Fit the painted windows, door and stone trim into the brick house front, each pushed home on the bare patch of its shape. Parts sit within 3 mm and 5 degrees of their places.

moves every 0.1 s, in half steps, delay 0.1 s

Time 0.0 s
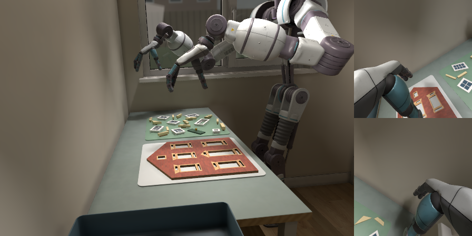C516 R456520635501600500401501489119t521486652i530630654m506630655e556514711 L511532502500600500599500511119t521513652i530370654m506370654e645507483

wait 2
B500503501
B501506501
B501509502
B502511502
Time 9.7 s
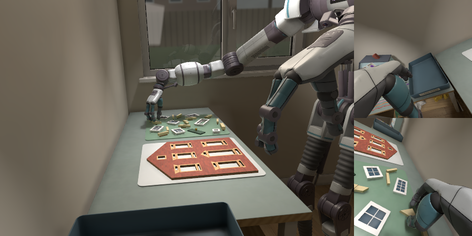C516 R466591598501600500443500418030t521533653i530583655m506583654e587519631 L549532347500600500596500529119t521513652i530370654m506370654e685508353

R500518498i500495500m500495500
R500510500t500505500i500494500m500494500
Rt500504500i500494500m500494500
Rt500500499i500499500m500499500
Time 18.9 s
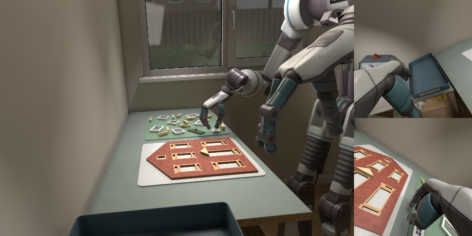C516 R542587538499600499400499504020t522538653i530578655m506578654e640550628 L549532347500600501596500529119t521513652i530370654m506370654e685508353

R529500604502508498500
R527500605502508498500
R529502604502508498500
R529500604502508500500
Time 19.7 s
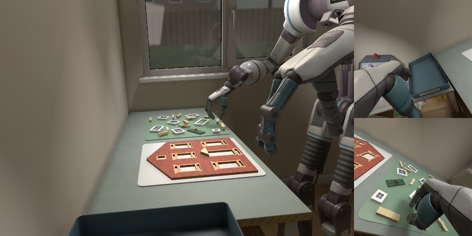C516 R554587581500600499401500515020t522538653i530578655m506578654e664523658 L549532347500600501596500529119t521513652i530370654m506370654e685508353

R512510546502504500500
R508512525
R502508510
hold
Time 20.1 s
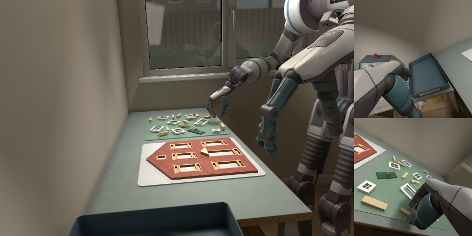C516 R557589592500600500402500518020t522538653i530578655m506578654e671516662 L549532347500600500596500529119t521513652i530370654m506370654e685507353

R500502500
hold
hold
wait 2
R498506500
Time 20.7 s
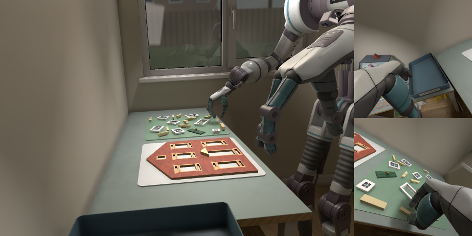C516 R557589592500600500402500518020t522538653i530578655m506578654e671517662 L549532347500600500596500529119t521513652i530370654m506370654e685507353

R498514500
R498522502
R498524502t500501500i500497499m500499500
R498520500498498500500t500504500i500494499m500496500e500502498
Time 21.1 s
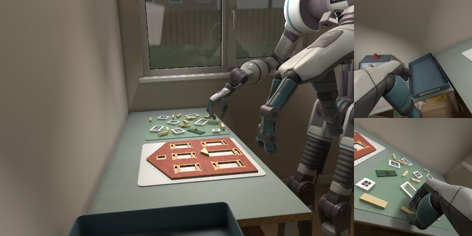C516 R557592592500600500402500518020t522538653i530578655m506578654e671518661 L549532347500600500596500529119t521513652i530370654m506370654e685507353

R500516500i500495500e497496503
Rt500504500i500496500m500496500e498498500
R502506500t500504500i500496500m500495500
R498498498i500495500
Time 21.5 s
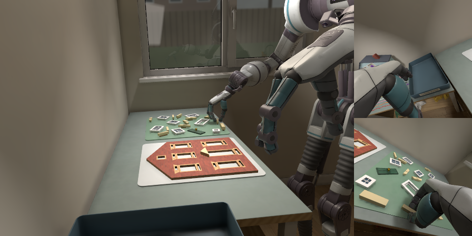C516 R557595593500600500402500517011t522542653i530572654m506574654e671518660 L549533347500600501596500529119t521513652i530370654m506370654e685507353

Rt500499500i500501500m500495500
Rt500504499i500498499m500500499
Rt501511497i500494498m500499499
Rt501518494i499489496m500498498
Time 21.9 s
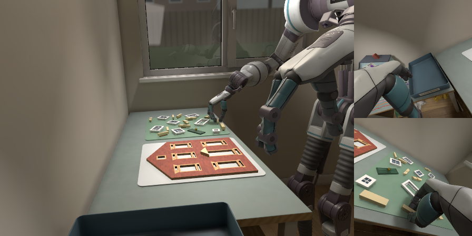C516 R557595592500600500402500517009t522542653i530571655m506571655e671518660 L549532347500600500596500529119t521513652i530370654m506370654e685507353

Rm501495498
Rt502517495i499488496m501494498
Rt502516495
R500498500
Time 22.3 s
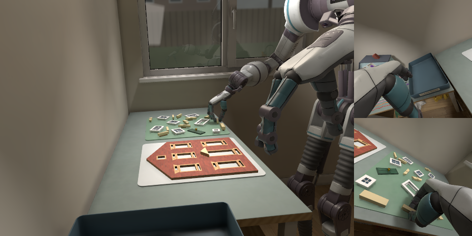C516 R557595592500600500402500517006t521545653i529571654m506572654e671518660 L549532347500600500596500529119t521513652i530370654m506370654e685507353

R500484500
R501466496
R499452476
R497450451500498500500
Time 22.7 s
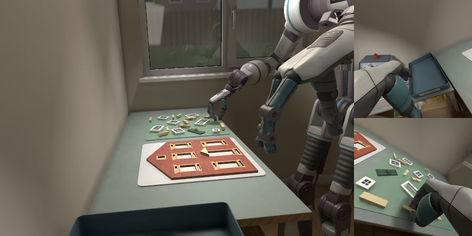C516 R557592592500600499402500517006t521545653i529570655m506572654e671517661 L549532347500600500596500529119t521513652i530370654m506370654e685507353

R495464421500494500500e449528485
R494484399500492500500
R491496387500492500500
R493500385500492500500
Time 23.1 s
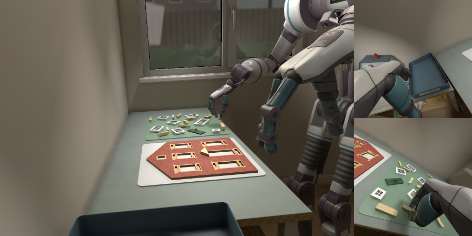C516 R556585578500600500401500514006t521545653i529570655m506572654e663523658 L549532347500600500596500529119t521513652i530370654m506370654e685507353

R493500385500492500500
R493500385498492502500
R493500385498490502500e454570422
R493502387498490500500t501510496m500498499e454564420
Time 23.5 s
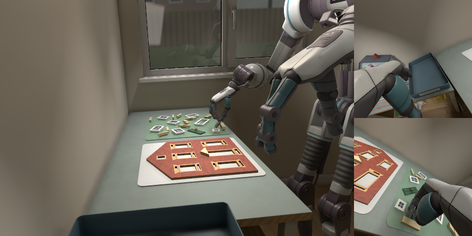C516 R554585554499600500400499509000t522552651i529566653m506567653e653540643 L549532347500600500596500529119t521513652i530370654m506370654e684507353

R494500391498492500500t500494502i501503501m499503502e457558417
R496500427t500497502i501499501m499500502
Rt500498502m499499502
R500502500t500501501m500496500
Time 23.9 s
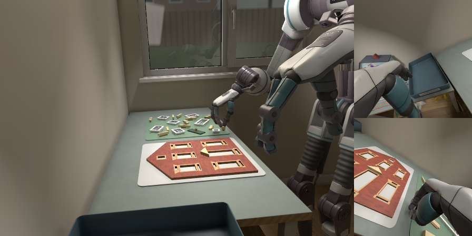C516 R553584533498600499400498503000t521549652i530567654m506568654e645551628 L549532346500600500596500529119t521513652i530370654m506370654e684507353

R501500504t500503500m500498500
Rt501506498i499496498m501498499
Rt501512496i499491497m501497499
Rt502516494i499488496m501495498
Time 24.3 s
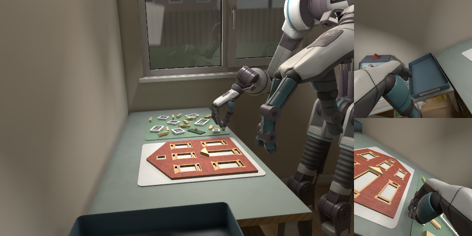C516 R553585533498600499400498503000t521550653i530565654m506565654e645552627 L549532347500600500596500529119t521513652i530370654m506370654e685507353

Rt502511496i500494498m500495497
R500500500t501491502i500516504m501489486
Rt500471505i498539505m502485465
Rt497450503i494554500m503490454
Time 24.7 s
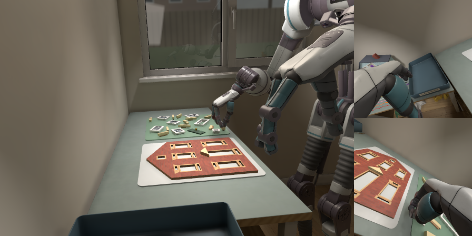C516 R553585533498600499400498503000t521551652i530567655m505559650e645551627 L549532347500600500596500529119t521513652i530370654m506370654e685507353

Rt497451499i495543496m502502457
Rt501466497i494527495m499505477
Rt502478496i496514496
Rt502488497m499502496
